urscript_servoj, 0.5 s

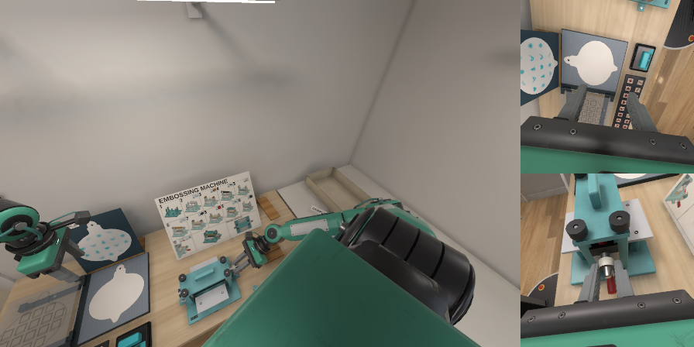R joints 1 56 -46 105 102 -29 104, 402 -201 83, 25 78 -57, 95 -31 -1, 21. L joints 101 33 -115 96 -82 70 -48, 609 158 333, 0 0 -100, -95 31 0, 59. Torso joints 864. Base. Camera 117 -57 843, 54 -52 -66, -69 -73 0
servoj([0.0245, 0.9754, -0.7992, 1.8336, 1.7790, -0.4981, 1.8091]) # right
rq_move(207) # right
servoj([1.7700, 0.5703, -2.0095, 1.6780, -1.4362, 1.2250, -0.8347]) # left
rq_move(117) # left
set_torso([0.864])
set_base([0.000, 0.000, 0.0000])

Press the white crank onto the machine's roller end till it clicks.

servoj([0.0105, 0.9808, -0.7861, 1.8305, 1.8018, -0.5030, 1.7825]) # right
rq_move(254) # right
servoj([1.7708, 0.5696, -2.0095, 1.6796, -1.4367, 1.2254, -0.8327]) # left
set_base([0.000, 0.000, -0.0011])
